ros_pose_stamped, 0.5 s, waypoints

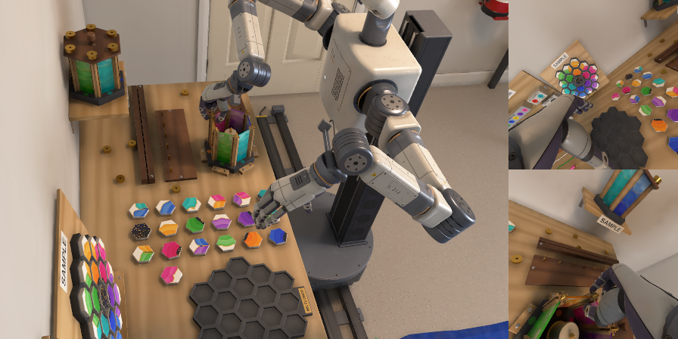R 495 3 135, 0 0 -100, 87 -50 0, 11, tips 15 29 124, 16 65 125, 6 44 69, -10 40 61, -21 39 55. L 429 499 308, 0 0 -100, -100 0 0, 96, tips 15 12 123, 21 -106 124, 4 -106 125, -13 -107 122, -28 -104 102. Base. Camera 732 1134 1197, -22 -64 -74, -97 21 11
right_pose: {position: {x: 0.4948, y: 0.0026, z: 0.1346}, orientation: {x: 0.865, y: 0.502, z: 0.000, w: 0.001}}
right_gripper: {position: 0.0108}
right_thumb: {thumb_x: 0.0151, thumb_y: 0.0290, thumb_z: 0.1237}
right_index: {index_x: 0.0161, index_y: 0.0655, index_z: 0.1250}
right_middle: {middle_x: 0.0063, middle_y: 0.0441, middle_z: 0.0688}
right_ring: {ring_x: -0.0096, ring_y: 0.0397, ring_z: 0.0611}
right_little: {little_x: -0.0214, little_y: 0.0393, little_z: 0.0552}
left_pose: {position: {x: 0.4292, y: 0.4988, z: 0.3078}, orientation: {x: 0.707, y: -0.707, z: 0.000, w: 0.000}}
left_gripper: {position: 0.0960}
left_thumb: {thumb_x: 0.0151, thumb_y: 0.0120, thumb_z: 0.1231}
left_index: {index_x: 0.0211, index_y: -0.1057, index_z: 0.1242}
left_middle: {middle_x: 0.0040, middle_y: -0.1062, middle_z: 0.1253}
left_ring: {ring_x: -0.0125, ring_y: -0.1069, ring_z: 0.1215}
left_little: {little_x: -0.0281, little_y: -0.1044, little_z: 0.1022}
base: {forward: 0.0000, left: 0.0000, turn_left: 0.000}

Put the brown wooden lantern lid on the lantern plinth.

right_pose: {position: {x: 0.4946, y: 0.0027, z: 0.1349}, orientation: {x: 0.865, y: 0.502, z: 0.000, w: 0.001}}
right_gripper: {position: 0.0156}
right_thumb: {thumb_x: 0.0151, thumb_y: 0.0251, thumb_z: 0.1247}
right_index: {index_x: 0.0150, index_y: 0.0677, index_z: 0.1250}
right_middle: {middle_x: 0.0064, middle_y: 0.0436, middle_z: 0.0737}
right_ring: {ring_x: -0.0096, ring_y: 0.0397, ring_z: 0.0652}
right_little: {little_x: -0.0215, little_y: 0.0392, little_z: 0.0598}
base: {forward: 0.0000, left: -0.0002, turn_left: 0.000}
